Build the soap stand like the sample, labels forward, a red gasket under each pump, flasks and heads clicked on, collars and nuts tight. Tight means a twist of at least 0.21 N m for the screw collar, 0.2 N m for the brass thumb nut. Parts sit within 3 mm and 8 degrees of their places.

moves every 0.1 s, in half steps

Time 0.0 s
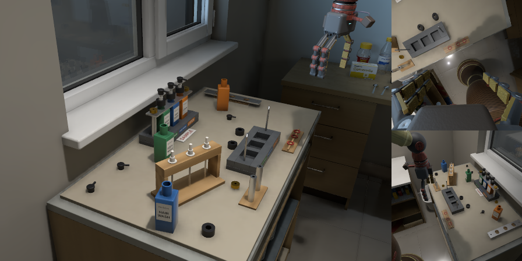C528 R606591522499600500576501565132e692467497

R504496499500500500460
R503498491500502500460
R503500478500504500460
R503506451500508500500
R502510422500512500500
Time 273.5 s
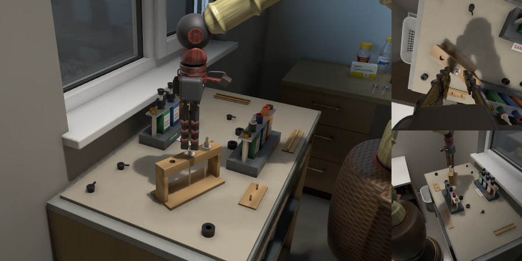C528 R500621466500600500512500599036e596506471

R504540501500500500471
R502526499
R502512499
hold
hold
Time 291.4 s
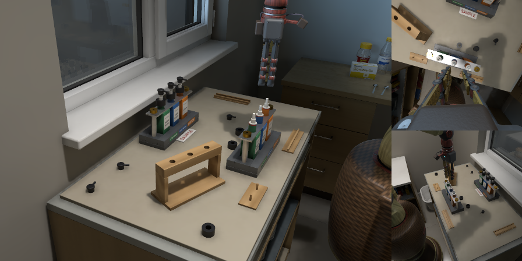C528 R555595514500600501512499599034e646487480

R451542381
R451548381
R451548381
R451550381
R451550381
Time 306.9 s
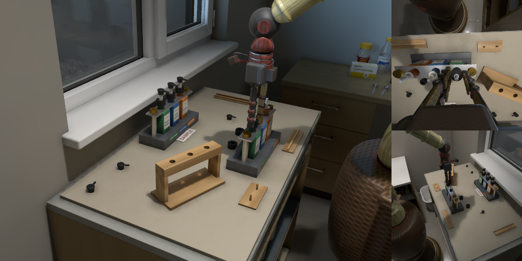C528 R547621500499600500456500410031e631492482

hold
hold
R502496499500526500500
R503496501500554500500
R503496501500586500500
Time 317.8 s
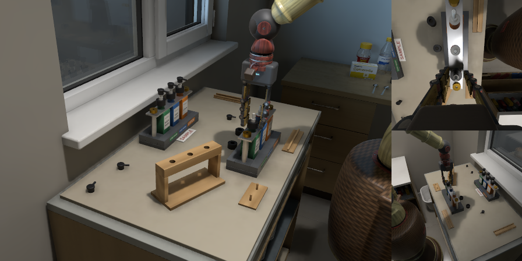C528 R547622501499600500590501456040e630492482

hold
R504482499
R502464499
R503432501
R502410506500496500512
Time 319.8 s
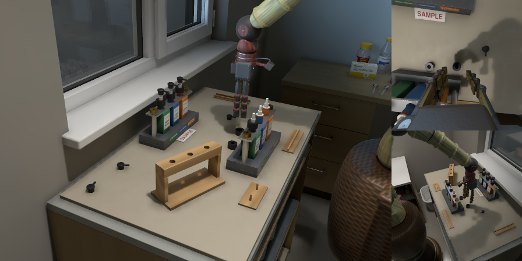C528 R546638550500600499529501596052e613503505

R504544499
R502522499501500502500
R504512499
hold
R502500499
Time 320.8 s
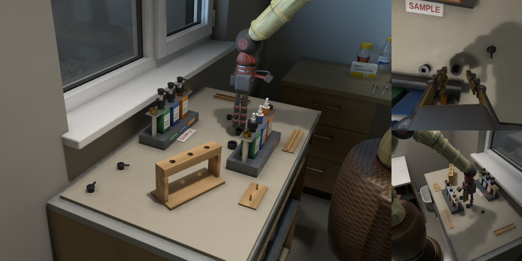C528 R546647550499600500529500596052e610506507

R504538499
R502542499500500500471
R504534499
R502518499
hold
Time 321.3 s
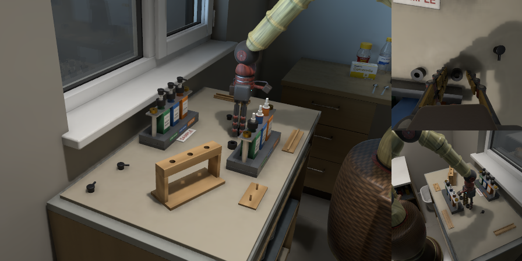C528 R546656550500600500529500596051e605510510

hold
hold
hold
hold
hold
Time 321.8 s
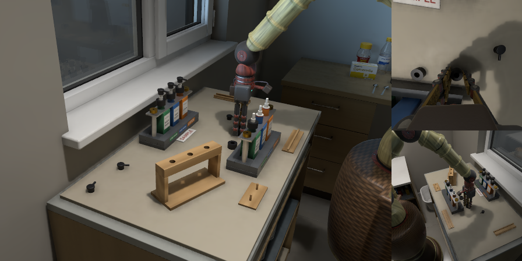C528 R546655550500600500529500596031e605510510

R502484499
R503466501
R503436501
R503412501
R502398499
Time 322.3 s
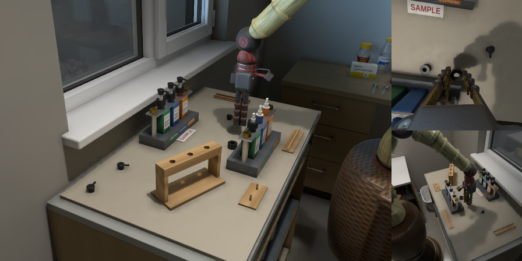C528 R546642550499600500529500596031e611505507

R504396499
R504396499
R505396496
R516400484500496500500
R527404468500494500500
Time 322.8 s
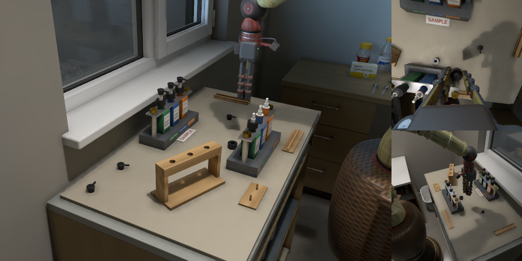C528 R548617548499600500527500596031e622496499

R547416445499488498500
R561428428499486498500
R562448425499484498500
R551466437497486499500
R533496460
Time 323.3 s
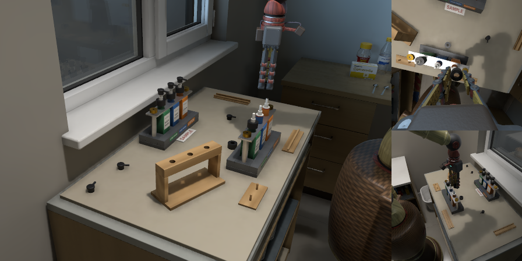C528 R561603531499600500516500599031e641489485

R519520481497496499500
R508526493
R503516497
R504504499
hold
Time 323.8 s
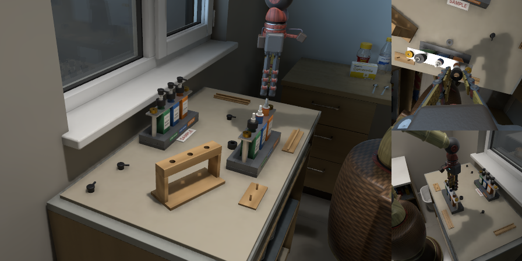C528 R562608530500600500515500599031e642489485

hold
R502498499
R502498499
hold
hold
hold
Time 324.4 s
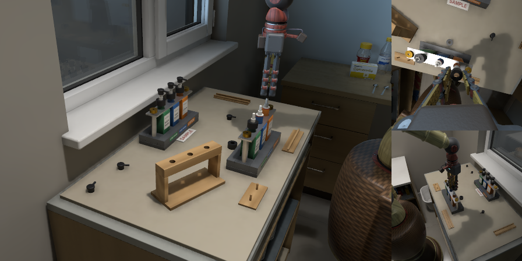C528 R562608530500600500515500599031e642489485

hold
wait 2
R504506499
R504518501
R506532500
R506540500
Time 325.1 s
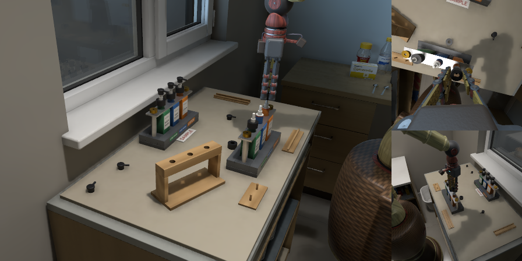C528 R562613530500600500515500599031e640489486

R506536498
R504526499
R504514499
R504510501
R503504501
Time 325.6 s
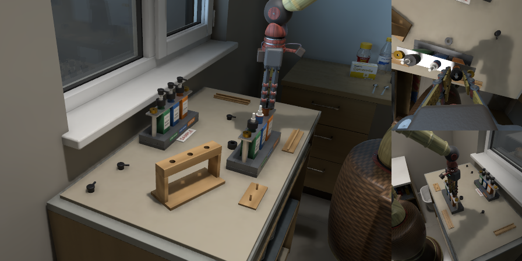C528 R562619530500600500515500599031e637491487

R502504499
R502502499
R504502499
hold
R502500499
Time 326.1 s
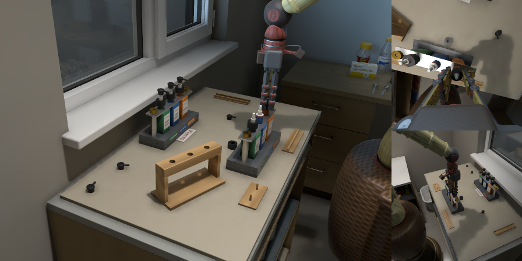C528 R562620530500600500515500599031e637491488

R503500501
R503502501
R502504499
R502504499
R502502499
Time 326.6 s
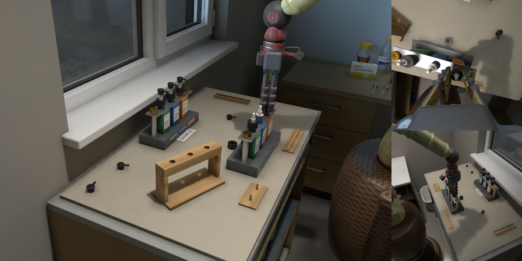C528 R562621530500600500515500599031e636491488

hold
hold
R504500499500522500500
R504498499500548500500
R504500499500580500500
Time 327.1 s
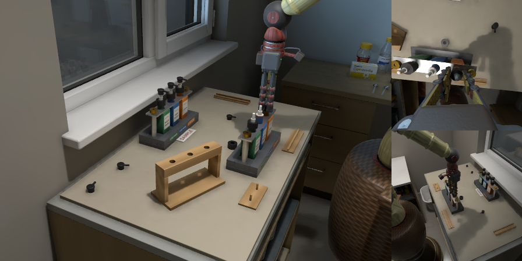C528 R562621530500600500530500595031e636491488

R504500499500602500500
R504500499500614500500
R504500499500616500500
R504500499500616500500
R504500499500616500500
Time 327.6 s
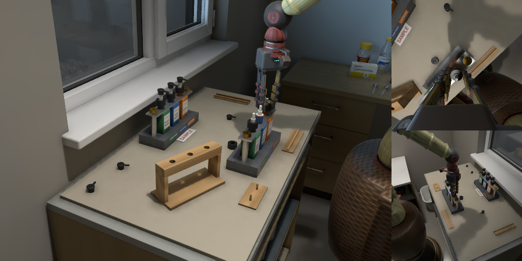C528 R562621530499600499598501520031e636491488

R504500499500616500500
R504500499500616500500
R504500499500616500500
R504500499500616500500
R504500499502616499500
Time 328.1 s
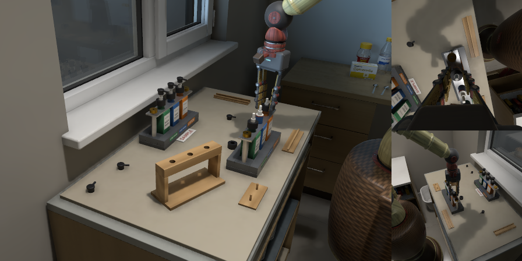C528 R562621530498600500568501427031e636491488

R504500499500618500500
R504500499500618500500
R502500499500612500500
R502500499499592498500
R502498499499568498510
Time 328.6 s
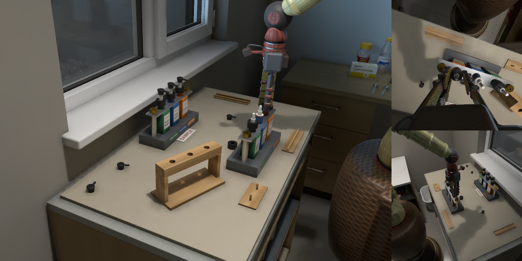C528 R562621530499600500483500401031e636491488

R504498499500538500509
Re489496506
R504498499500502500500
hold
hold
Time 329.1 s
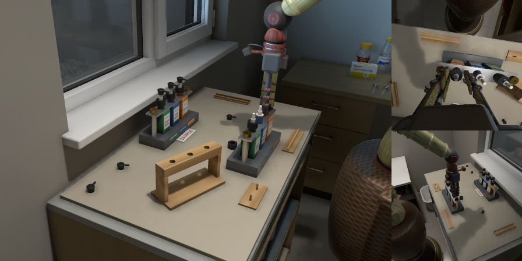C528 R562622530499600500472500404040e636491488

R504496501500496500500
R504496501500476500500
R504496499500448500500
R502496499500416500500
R504496499500390500500
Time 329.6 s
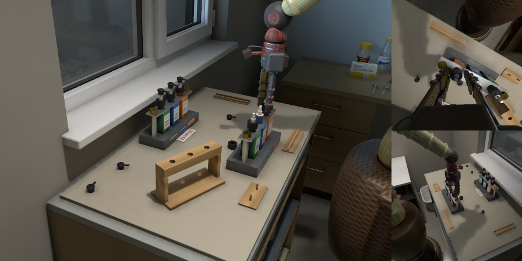C528 R562621530499600501516501401040e636491488

R504496501498378501500
R504494501498374501500
R503494501500374500500
R503494501500374500500
R504496499500374500500
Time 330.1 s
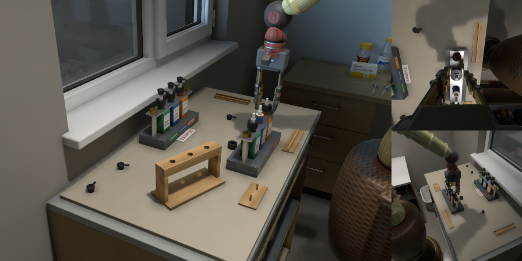C528 R562621530499600500596501471040e636491488

R504496501500374500500
R503498501500374500500
R503498501500374500500
R502498499500374500500
R502496499500374500500
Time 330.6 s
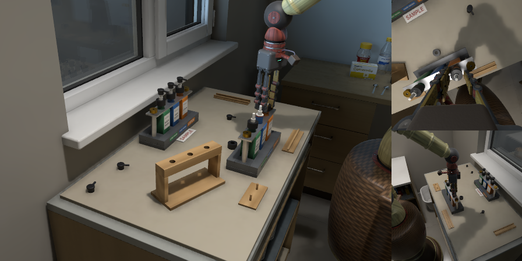C528 R562621530499600500568500573040e636491488

R502496499500374500500
R503496501500374500500
R503498501500374500500
R502496499500374500500
R502498499500374500500
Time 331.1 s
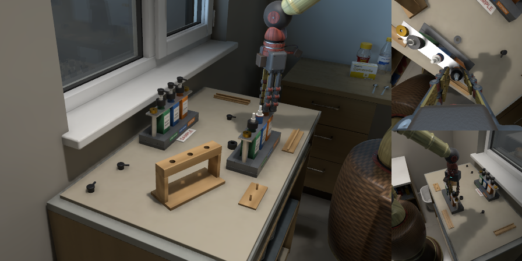C528 R562621530499600500464500593040e636491488

R502496499500374500500
R504498499500374500500
R504496499500374500500
R504496499498374501500
R502496499498374501500
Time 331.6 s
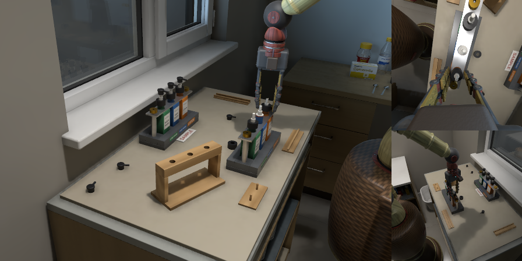C528 R562621530500600500400500509040e636491488

R502498499500374500500
R502498499500378500483
R504496499500400500500
R504496499501426502500
R504496499501460502500
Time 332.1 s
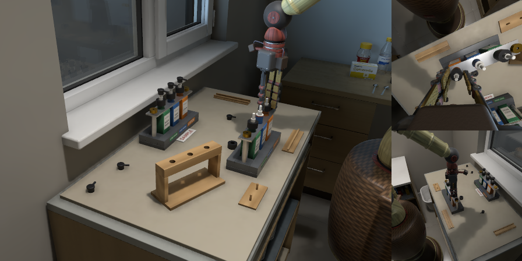C528 R562621530499600500429500430034e636491488

hold
R503496501500498500500
hold
hold
hold
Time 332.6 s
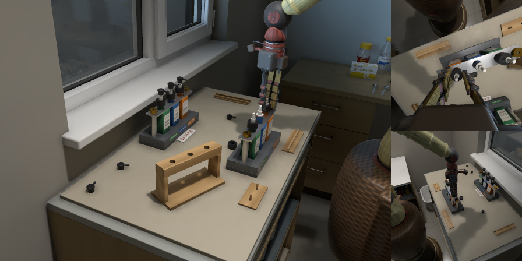C528 R562621530499600500431500428031e636491488

R502496499500526500500
R502496499500554500500
R503496501500586500500
R503496501500610500500
R504498501500624500500
